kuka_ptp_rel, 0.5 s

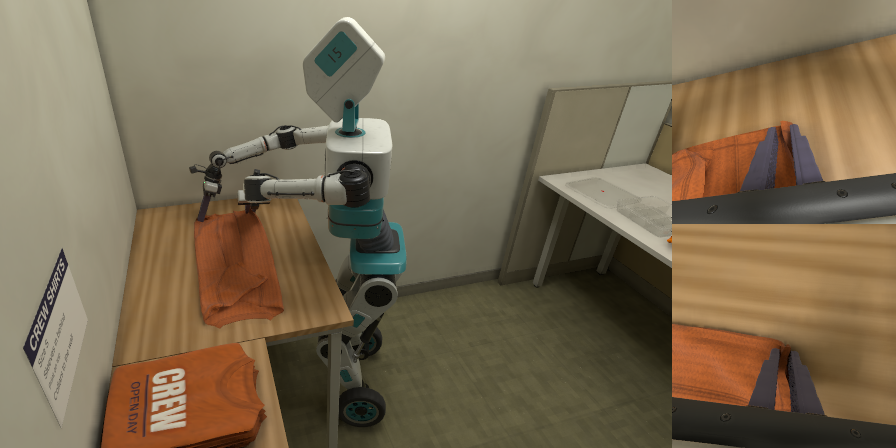R joints 75 24 -87 51 -92 56 7, 680 -159 798, 31 27 -91, 33 -93 -16, 14. L joints 83 -8 -114 71 -113 29 25, 489 -238 800, 29 -58 -76, -94 -34 -10, 19. Torso joints 341. Base. Camera 55 1441 1771, 3 -85 -52, -100 -5 2

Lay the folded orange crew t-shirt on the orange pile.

R: PTP_REL {A1 0.06, A2 -0.07, A3 -0.10, A4 0.70, A5 -0.17, A6 0.00, A7 0.89}
R: GRIP(0.5)
L: PTP_REL {A1 0.02, A2 0.00, A3 -0.37, A4 0.50, A5 -4.37, A6 0.36, A7 2.95}
L: GRIP(2.9)
